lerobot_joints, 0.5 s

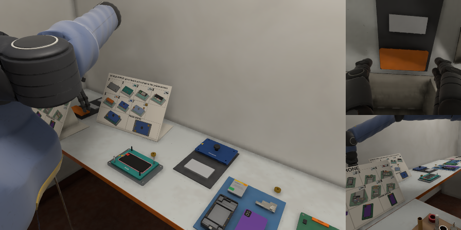R joints 99 -1 -123 70 -62 19 -76, 866 118 59, -1 -1 -100, -52 -86 1, 152, tips 0 -92 177, 15 90 178, -15 90 178. Torso joints 731. Base. Camera -387 -538 695, 88 4 -47, 7 -100 4
{"j1.pos": 98.7, "j2.pos": -0.9, "j3.pos": -123.3, "j4.pos": 70.2, "j5.pos": -61.5, "j6.pos": 18.8, "j7.pos": -75.6, "grip.pos": 100, "thumb_x.pos": 0.0, "thumb_y.pos": -92.2, "thumb_z.pos": 176.6, "index_x.pos": 15.2, "index_y.pos": 90.4, "index_z.pos": 178.2, "middle_x.pos": -15.2, "middle_y.pos": 90.5, "middle_z.pos": 178.3, "t1.pos": 730.8, "forward.pos": 0.0, "left.pos": 0.0, "turn_left.pos": 0.0}

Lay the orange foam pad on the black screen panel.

{"j1.pos": 97.0, "j2.pos": -1.5, "j3.pos": -124.0, "j4.pos": 68.6, "j5.pos": -61.0, "j6.pos": 18.6, "j7.pos": -76.2, "grip.pos": 100, "thumb_x.pos": 0.0, "thumb_y.pos": -92.2, "thumb_z.pos": 176.6, "index_x.pos": 15.2, "index_y.pos": 90.4, "index_z.pos": 178.2, "middle_x.pos": -15.2, "middle_y.pos": 90.4, "middle_z.pos": 178.3, "t1.pos": 730.8, "forward.pos": 0.2, "left.pos": -0.1, "turn_left.pos": 0.0}
